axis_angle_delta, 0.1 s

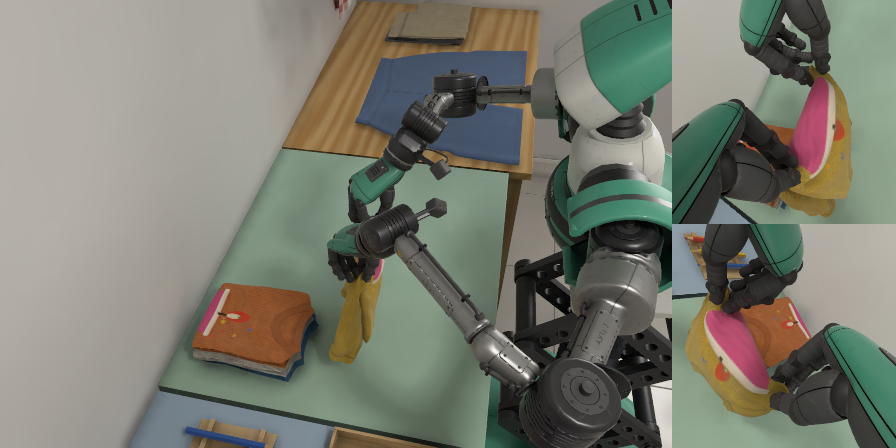R 453 97 249, 1 0 -100, 84 55 1, 2, tips 13 38 125, 22 54 126, 4 54 127, -13 47 121, -27 49 110. L 451 211 245, 0 0 -100, -69 72 1, 0, tips 15 -36 125, 20 -51 126, 5 -51 125, -13 -47 122, -28 -49 109. Base. Camera 295 943 1067, 19 -70 -68, -98 -21 -6

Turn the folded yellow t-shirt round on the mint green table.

right position: -0.1 -0.1 0.1; rotation: -0.89 -0.25 -0.39 0.2; gripper: 0.0; thumb: 0.7 3.4 -1.5; index: -0.2 -2.0 -0.9; middle: 0.1 -1.2 -0.7; ring: 0.0 0.0 0.0; little: 0.0 0.0 0.0
left position: -0.1 -0.1 0.1; rotation: 0.51 -0.82 -0.26 0.1; thumb: 0.3 -3.4 -1.6; index: 0.0 1.8 -0.8; middle: 0.0 0.8 -0.4; ring: 0.0 0.0 0.0; little: 0.0 0.0 0.0
base: 0.1 3.8 0.8
